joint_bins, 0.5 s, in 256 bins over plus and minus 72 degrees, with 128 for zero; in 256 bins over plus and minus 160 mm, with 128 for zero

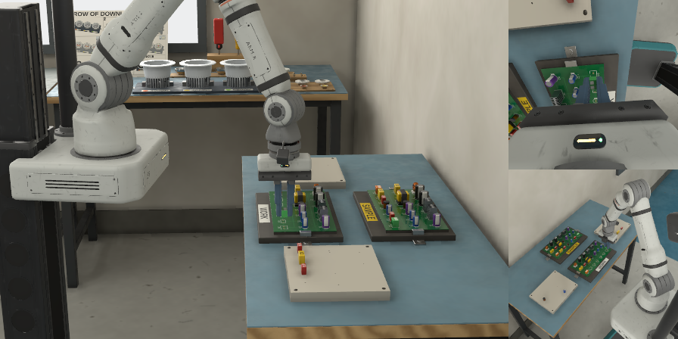R joints 20 36 117 0 27 61, 501 -162 62, 0 0 -100, -99 -16 0, 12. Torso joints 546. Base. Camera 670 -1866 680, -13 95 -29, 99 13 -1

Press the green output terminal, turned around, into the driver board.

128 131 128 128 125 128 0 128 128 128 128
